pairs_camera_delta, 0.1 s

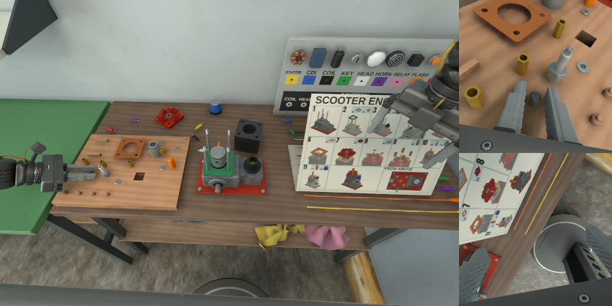R 358 -19 446, 0 61 79, 62 62 -48, 110. L -456 63 696, 73 5 68, 46 70 -54, 22. Base. Camera 608, 0 -61 -79

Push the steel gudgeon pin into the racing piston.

R: position x=+0 y=+0 z=+0 | L: position x=+0 y=+0 z=+0 rotation rx=+0.0 ry=-0.1 rz=+0.0 grip=-22 | base forward=+0 left=+0 turn_left=+0.0
